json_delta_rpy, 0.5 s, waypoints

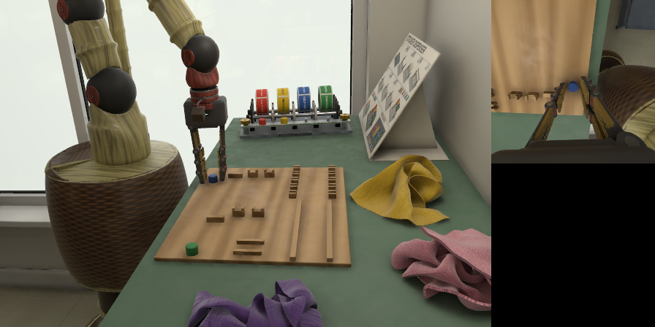R 338 -129 32, 0 0 -100, -98 -18 0, 32. Camera 690 -1101 450, -25 90 -36, 97 24 -7

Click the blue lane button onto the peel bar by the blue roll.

{"arm": {"position": {"x": -0.6, "y": 0.1, "z": -2.1}, "rotation": {"roll": -0.1, "pitch": -0.4, "yaw": -0.3}, "grip": 0.00}}
